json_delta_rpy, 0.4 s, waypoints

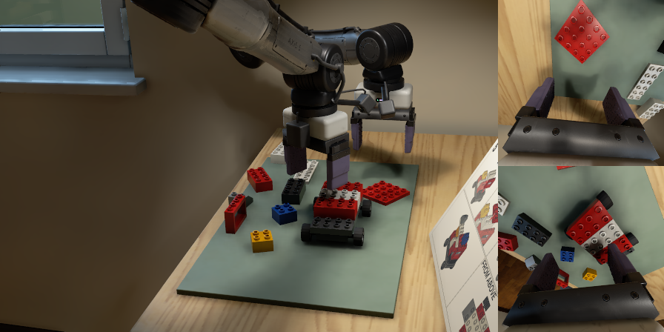R 433 -10 94, 1 0 -100, 93 -37 0, 80. L 482 181 82, 0 0 -100, -98 -17 0, 80. Base. Camera 842 -959 537, -45 81 -38, 88 47 -6

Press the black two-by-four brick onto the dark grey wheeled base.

{"right": {"position": {"x": -53.1, "y": 43.5, "z": -2.9}, "rotation": {"roll": -0.2, "pitch": 0.4, "yaw": -34.7}}, "left": {"position": {"x": 0.0, "y": -0.1, "z": -0.1}}, "base": {"forward": 0.1, "left": 0.0, "turn_left": 0.0}}
